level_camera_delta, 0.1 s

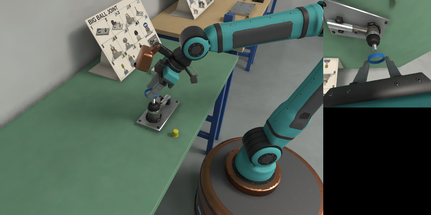R -34 539 719, -61 79 -3, 5 0 -100, 46. Camera 1506, 0 65 76, 100 -1 0

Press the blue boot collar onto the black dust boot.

R510509501500499499490
